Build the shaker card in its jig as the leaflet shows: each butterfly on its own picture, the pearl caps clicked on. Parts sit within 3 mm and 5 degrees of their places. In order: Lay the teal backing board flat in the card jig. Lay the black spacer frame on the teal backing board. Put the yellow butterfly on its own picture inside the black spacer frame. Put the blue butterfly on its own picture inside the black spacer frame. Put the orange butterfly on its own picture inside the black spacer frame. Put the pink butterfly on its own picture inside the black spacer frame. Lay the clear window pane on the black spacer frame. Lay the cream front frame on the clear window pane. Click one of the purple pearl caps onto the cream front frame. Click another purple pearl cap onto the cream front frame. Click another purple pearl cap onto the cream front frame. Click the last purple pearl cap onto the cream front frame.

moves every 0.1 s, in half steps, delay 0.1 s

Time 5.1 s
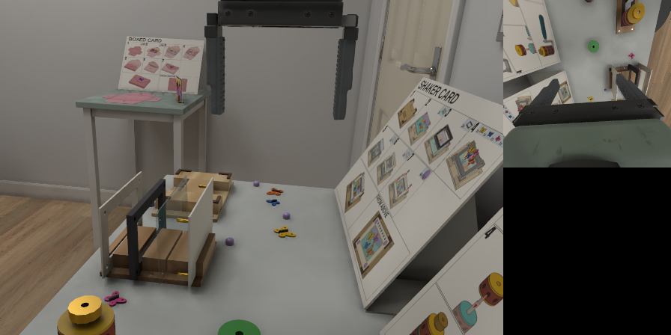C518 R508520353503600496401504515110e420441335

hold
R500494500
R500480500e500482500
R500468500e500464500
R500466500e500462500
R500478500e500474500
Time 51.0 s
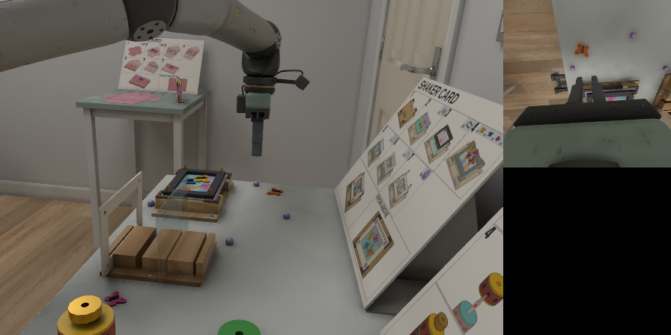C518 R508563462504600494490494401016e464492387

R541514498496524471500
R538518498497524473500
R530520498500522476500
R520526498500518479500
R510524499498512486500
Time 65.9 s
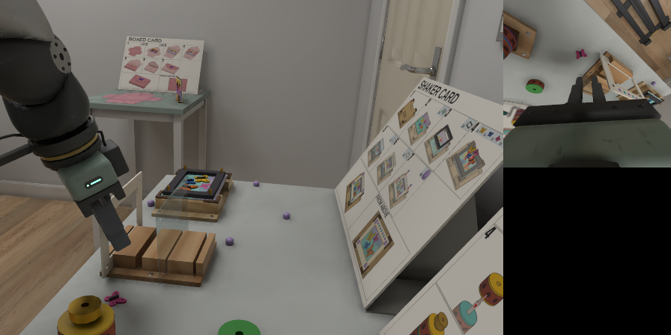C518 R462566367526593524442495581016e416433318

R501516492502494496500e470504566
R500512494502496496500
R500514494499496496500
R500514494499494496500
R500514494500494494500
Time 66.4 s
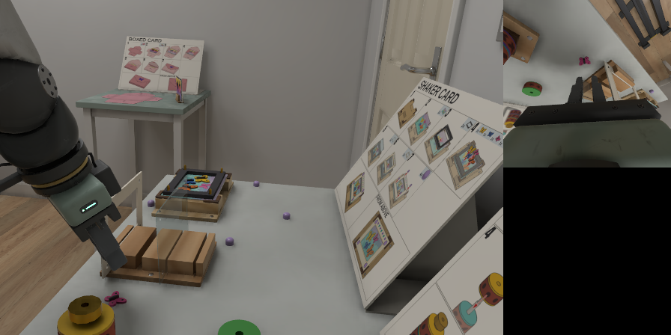C518 R461571365528592527436497577016e410434333

R502514496500494494500
R502516499500494494500
R502514499
hold
hold
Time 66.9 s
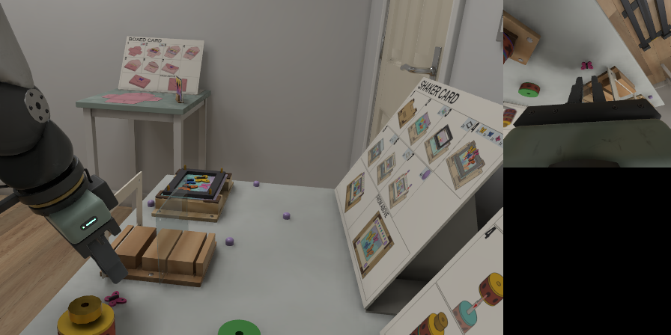C518 R461575364531591529432500574016e409438342

hold
R500504500
R500512500499498498500
R501520502
R498526501
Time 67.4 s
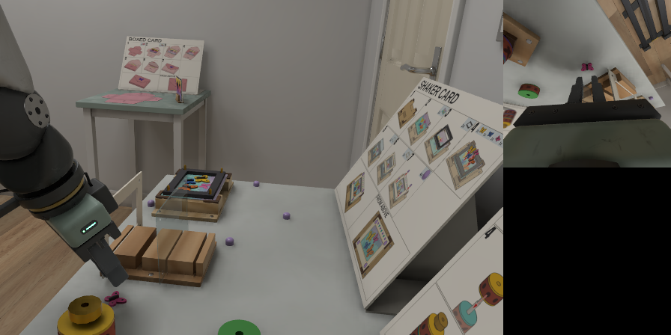C518 R461576364531591529432500573016e410439344

R500526500
R500522500
R500514500
R500508500
hold
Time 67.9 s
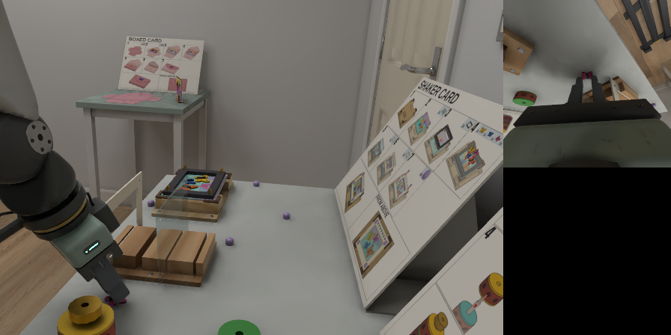C518 R461582364531591528432501573016e412444351

hold
R500500500500500500484
hold
hold
hold
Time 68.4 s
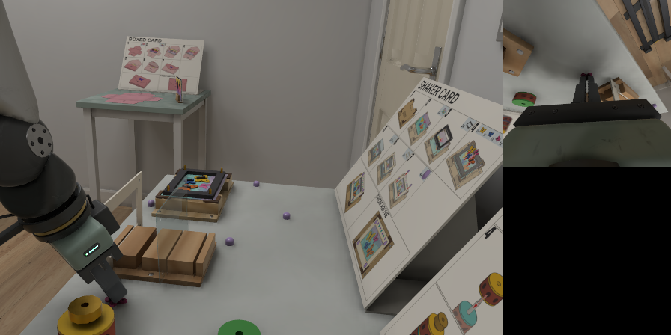C518 R461582364531591528432501573003e413444352

hold
hold
R500488500500504500500
R500474503501508502500
R502454514501512504500
R506442524500518506500
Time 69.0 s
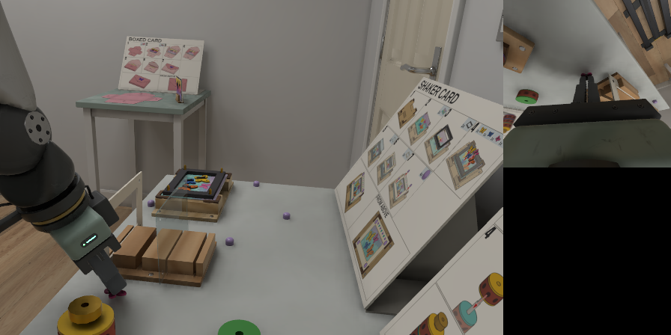C518 R461579365531591528435500576003e411442349

R507446526500518506500
R507458526501514507500
R508466525501512507500
R508466525501512504500
R509462535502514506500
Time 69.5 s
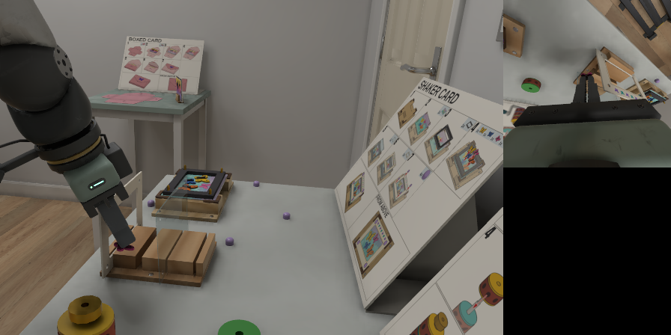C518 R463566372530592523447496585003e411434329

R514454555505520509500
R518452575509524513500
R520458589512526514500
R522470592512526511500
R522484595509526508500
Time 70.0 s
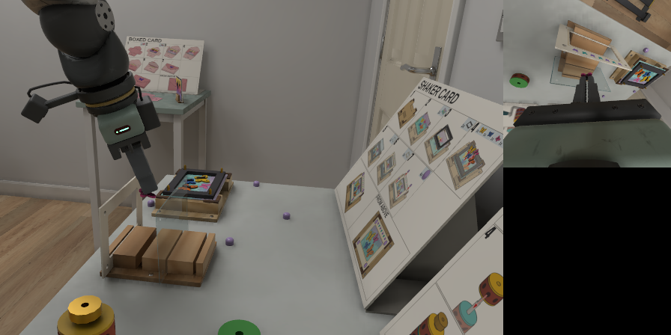C518 R468554390526594523467486593003e417434322

R525494598507526505500
R525502598504526502500
R525508595500526497500
R525516595495526494500
R524522594491526492500
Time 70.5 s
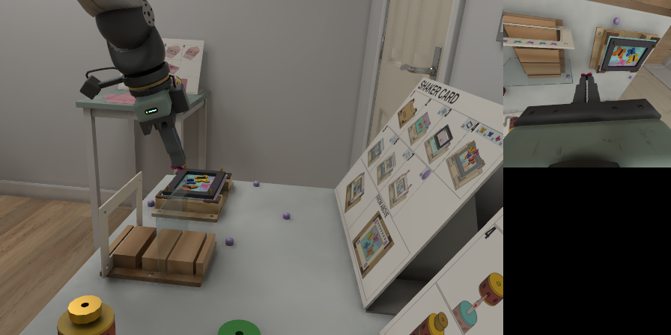C518 R474553414528594521489482598003e423443339

R524528591486528491500
R524532588485528489500e503582604
R523534586482528489500e503596601
R521534575484526490500
R514536555488522492500
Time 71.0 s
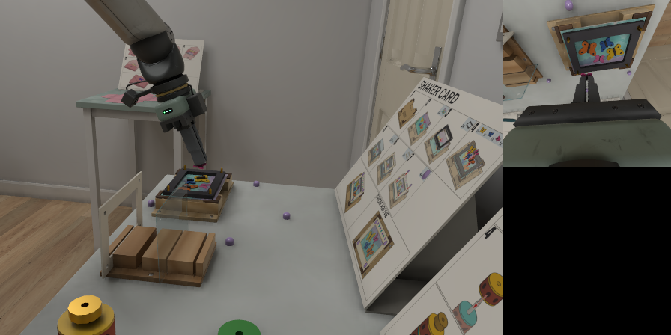C518 R480561438538593499515495599003e424463367

R509534532495518494500
R505526514497514497500
R501516504500508500500
R500508500
hold
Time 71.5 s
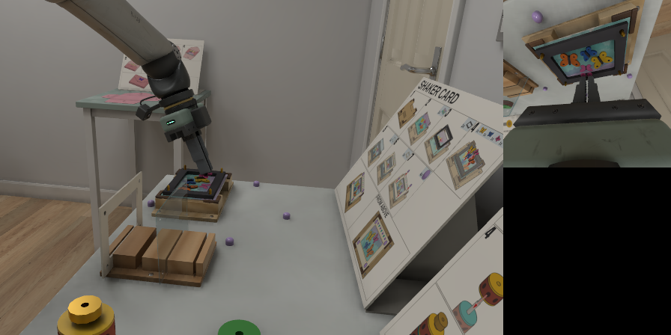C518 R482569447540591488530500595003e423479379

hold
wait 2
R500502500
R500506500499500498500
R500514500
R500518500
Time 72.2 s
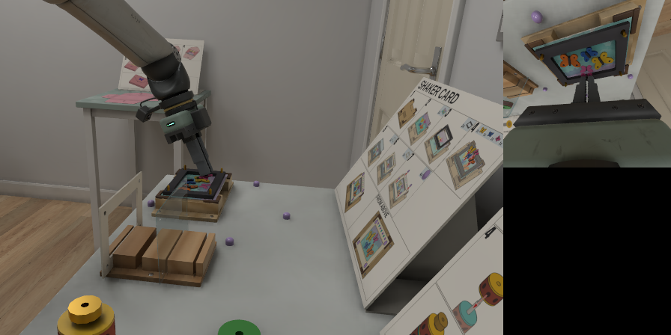C518 R482570447540591488530500595003e423480379

R500518500500502500500
R499516498
R500512500
R500506500499500498510
hold
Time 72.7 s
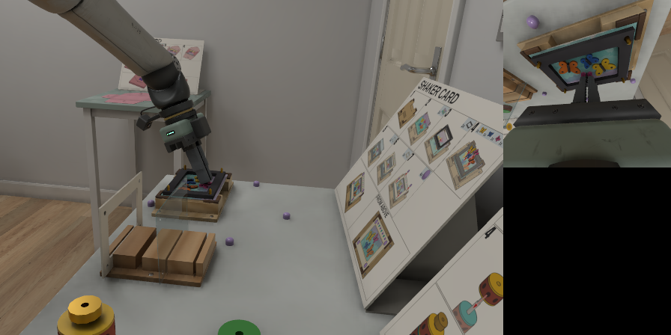C518 R482574447540591487531500595003e423482380

hold
R500500500
hold
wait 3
R499490498503502500500
R499478496505506503500
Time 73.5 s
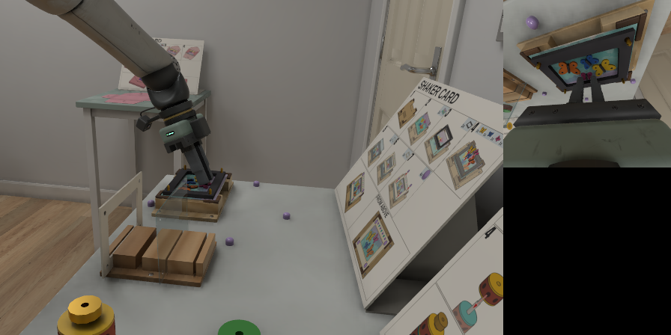C518 R482574447541590487531500595013e423483381

R499466487511512506500
R499464477515518508500
R497466466522522510500
R496476459526524512500
R497480452526524512500
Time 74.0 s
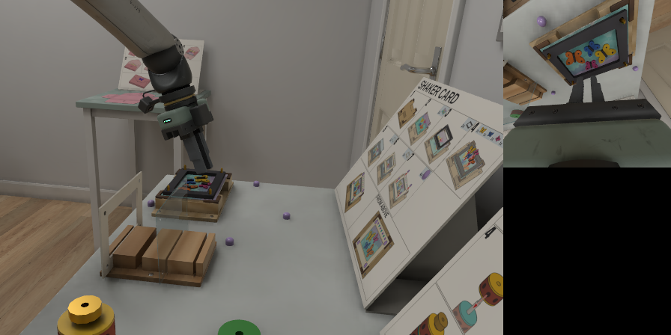C518 R482567443536593492541493591013e424472373

R495480451525524513504e512444438
R495478451523526511500e511450440
R495478449521528511506
R493478447518530511500
R495476446518532511504
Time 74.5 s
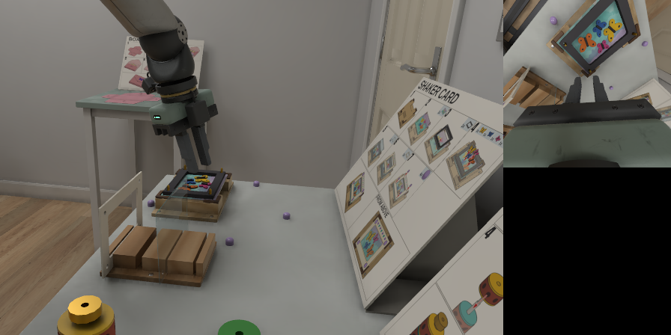C518 R480560429524597508565477573022e426456358

R495476446515534511500
R494476444513534512500
R495478446512534511500
R495478443511534512500
R494478444509532513500
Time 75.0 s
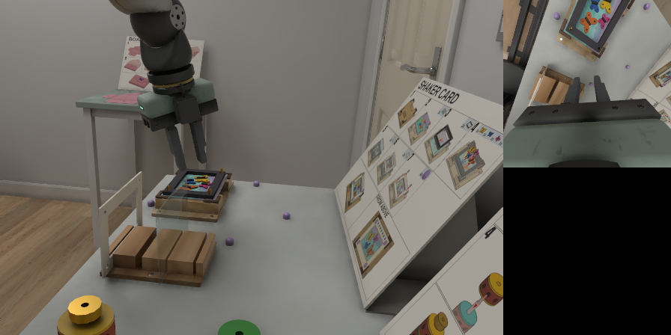C518 R479554414519597516586476545026e423446345

R495476446509532513500
R495476446510532515500
R494478444510532518500
R495478446512532519500e496480450
R493480450513530518500
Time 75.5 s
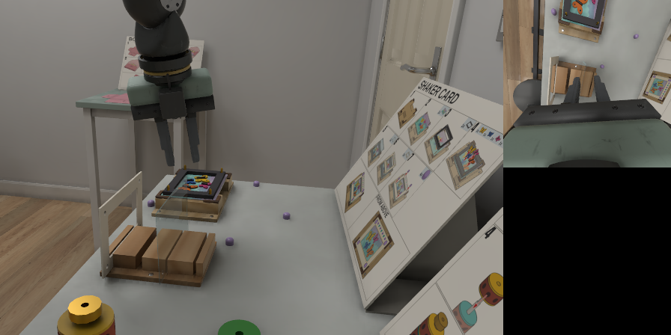C518 R477548398511597521598486514026e420438333

R497490457512526516500
R496502469509522513500
R498510483508516509500
R499512493504510505500
hold
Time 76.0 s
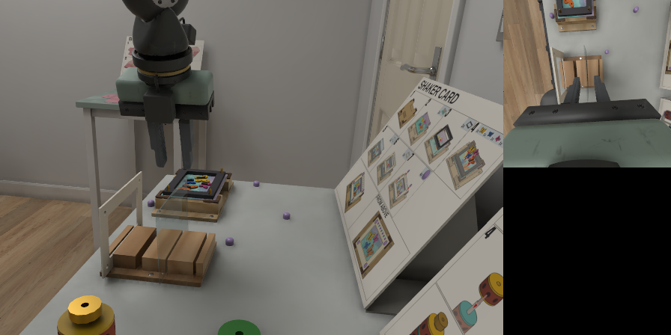C518 R476546388504596529599499490026e419435324

R500504500
hold
hold
hold
R498508501500500500497
R497518503500500500495
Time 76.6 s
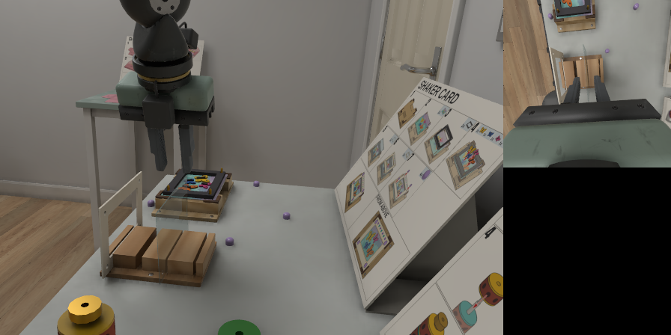C518 R476547388504596529599500488026e420436324

R497532503
R496540501
R498538501
R498532501
R500522500
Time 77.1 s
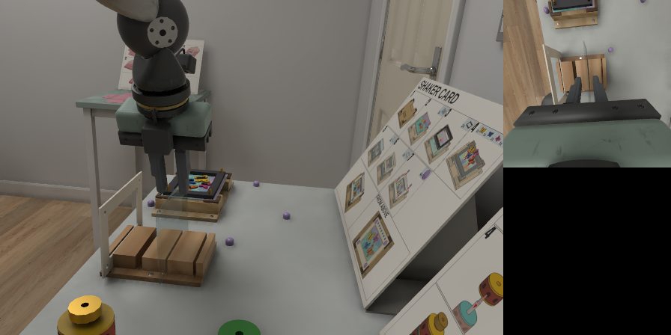C518 R475556389503596529599500488021e424438326

R500514500
hold
hold
R499500498500500500479
hold
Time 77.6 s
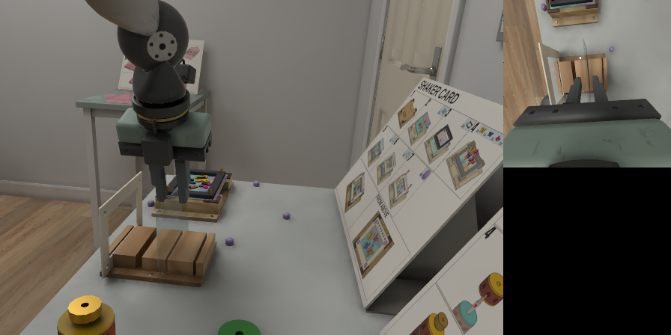C518 R475559389503596529599500488020e426440327

hold
hold
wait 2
R498490501
R498480501
R500464500
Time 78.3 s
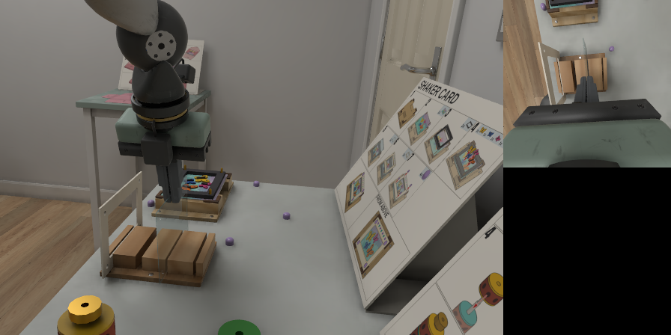C518 R475559388504596529599500488000e425439327

R500452500
R500446500e477484480
R500448500e479486482
R502460499
R500476500
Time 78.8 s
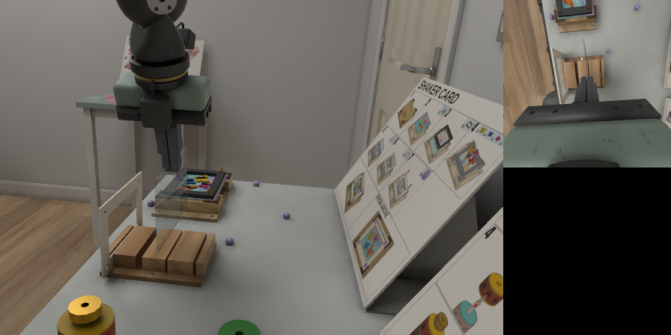C518 R475546388504596529599500488000e419435324

R503490500
R500496500
hold
R500500500
hold
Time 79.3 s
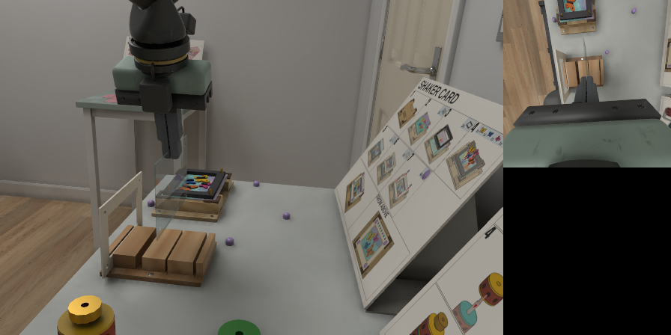C518 R475542389503596529599500488000e417434323

hold
B505500500
B517500500
B532500500
B544500500
B548500500
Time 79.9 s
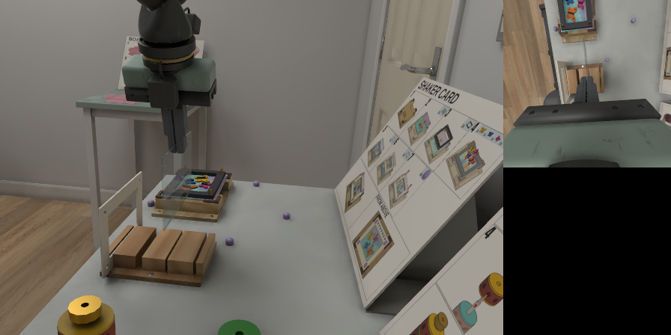C518 R476542398503596529599500488000e418434330

B543500500
B530500500
B513500500
hold
hold
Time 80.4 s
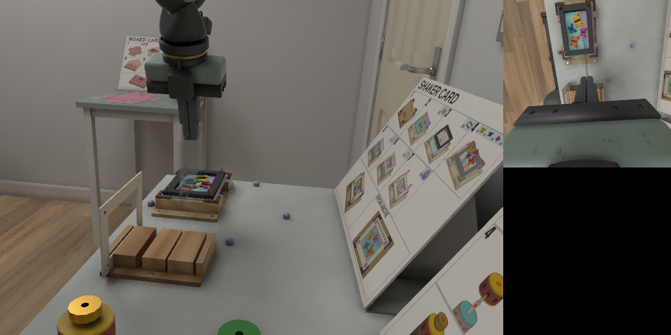C518 R478543415503596529599500488000e420434349

hold
hold
hold
R498496501499498498500
R498494504496494498500
R498494507489486496500
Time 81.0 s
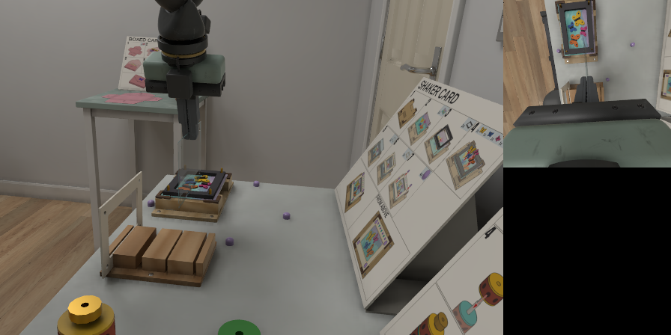C518 R478542414504596528599499489000e420434348

R496498511483478493500
R492500515481472493500
R495502515479470494500
R496504517478470493500
R493504517476470491500
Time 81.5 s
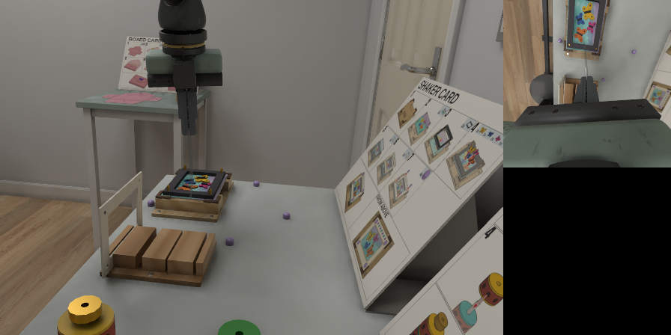C518 R477542417504599513599494513000e420436354

R493502517479470492500
R496502514479470492500
R496502514478470493500
R496502517478470493500
R496506517476472494500
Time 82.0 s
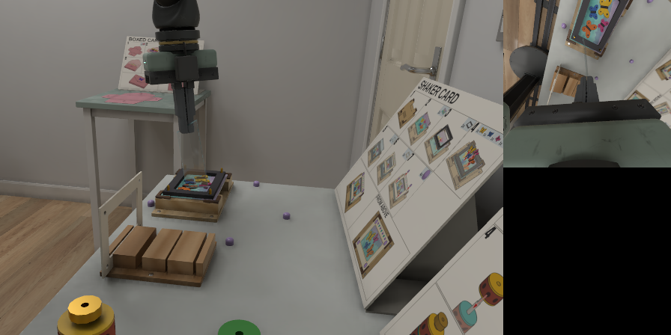C518 R476542422511599494590493542000e421439362

R495506515475472493500
R493506514476472494500
R493506514475472496500e506520532
R496508514472472495500
R496508517475472496500
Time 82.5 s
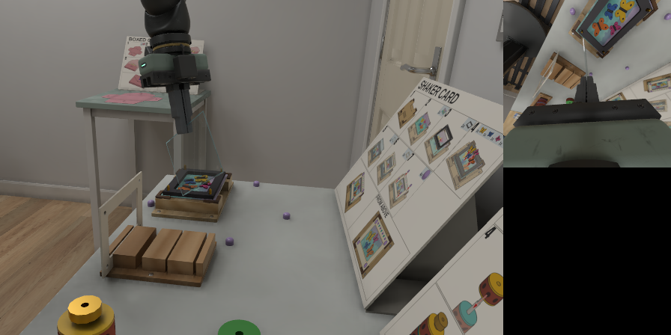C518 R474544426520595475575501566000e421444372

R495506515475472496500
R493506514475472496500
R495508515473472494500
R496508517473472494500
R496508517473474497500
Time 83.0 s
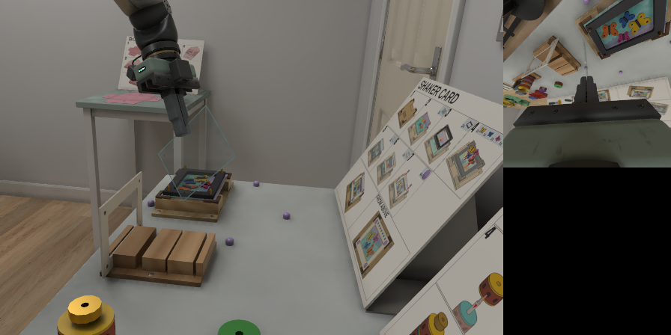C518 R473546430533585460556517581000e421450382

R495506515473474497500
R495508512473474497500
R495510512472476498500
R496512514470476497500
R495512515470476497500
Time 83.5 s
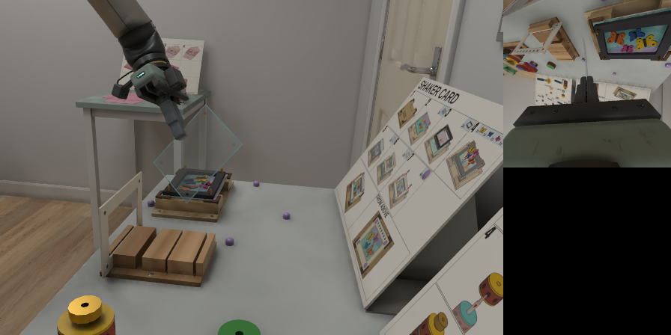C518 R472548434546572448536538585000e418457391

R493510514472476498500e497530530
R496510514470476500500
R495512515470476500500
R493512517470476497500
R495510515470476497500
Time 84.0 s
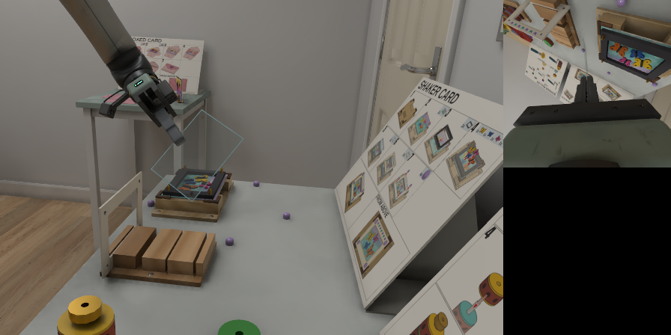C518 R470551438558558443519559579000e416465400

R495510515470476500500
R495512515470476500500
R498514515470478500500
R495516515469480501500
R495516515467480499500
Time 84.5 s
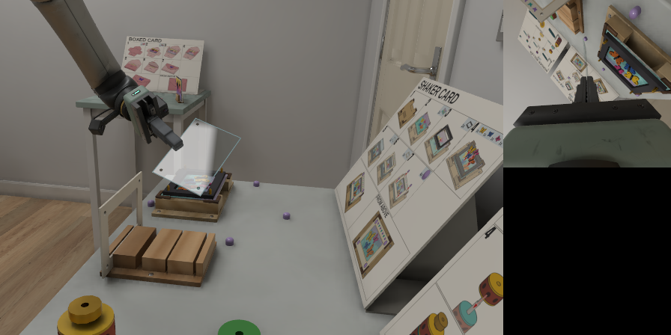C518 R469555442573539444502581559000e412473407

R495516515467478499500
R496516514467480499500
R495514515469480501500
R493516517467480502500e492526515
R495516515467480499500
